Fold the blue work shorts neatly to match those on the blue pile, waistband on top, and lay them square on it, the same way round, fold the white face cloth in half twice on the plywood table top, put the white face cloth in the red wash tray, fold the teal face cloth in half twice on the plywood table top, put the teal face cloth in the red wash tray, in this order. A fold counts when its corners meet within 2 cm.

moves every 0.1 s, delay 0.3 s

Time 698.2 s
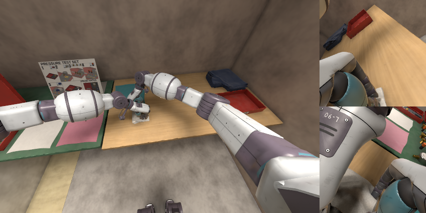C551 R462669386520598496405519477017t522532653i523585655m509554591e564601333 L476669363501600509404504474000t522456654i525435655m509444578e364575292

R507500501t500493500i500505500
R505500501t500493500i499506500m500500502
hold
R501500500
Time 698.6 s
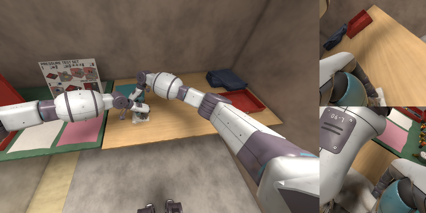C551 R464669386520598495404519477017t522532653i523585655m509554591e566601333 L476669363501600509404504474000t522456654i525435655m509444578e364575291

hold
R500500500
R500500500
R501500501
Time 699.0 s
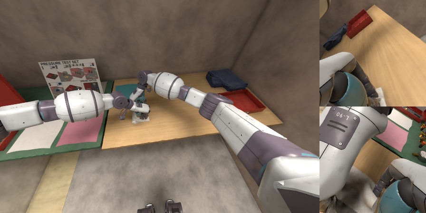C551 R466669386520598495404519477027t522525653i522591655m509554593e567601333 L476669363501600509404504474000t522456654i525435655m509444578e364575292

R503500501
R504499501
R505499500
R505499500
R505500501
R505500501
